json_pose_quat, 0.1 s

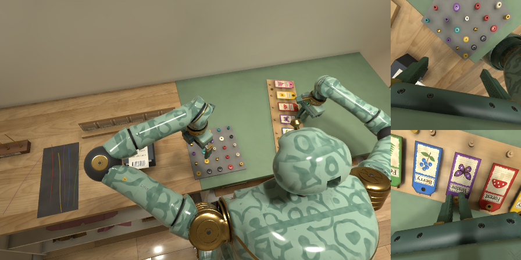R 511 -323 34, -4 17 -99, 98 21 -1, 13. L 400 201 184, 0 -1 -100, -86 -50 0, 110. Base. Camera 16 305 964, 49 -13 -86, -21 -98 2
{"right": {"position": [0.511, -0.323, 0.034], "rotation": [0.069, -0.625, -0.776, -0.051], "gripper": 0.013}, "left": {"position": [0.400, 0.201, 0.184], "rotation": [0.002, 0.867, -0.498, 0.002], "gripper": 0.110}, "base": [0.000, 0.000, 0.000]}

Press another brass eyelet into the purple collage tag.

{"right": {"position": [0.511, -0.323, 0.032], "rotation": [0.068, -0.624, -0.777, -0.051], "gripper": 0.007}}
